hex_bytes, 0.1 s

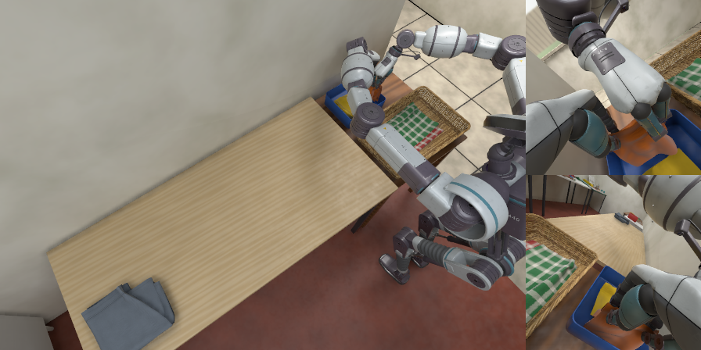R 558 1387 1190, 0 100 0, -82 0 -57, 0, tips 21 47 154, 28 67 155, 9 66 156. L 508 1381 1267, -1 100 0, -82 0 -57, 0, tips 21 -46 154, 28 -66 155, 3 -61 154. Base. Camera 1500, -3 90 43, 100 4 0

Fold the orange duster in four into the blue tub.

80180884D800800800FFF80080080080080080080080080080080684D800800800FFF800800800800800800800800800800800800
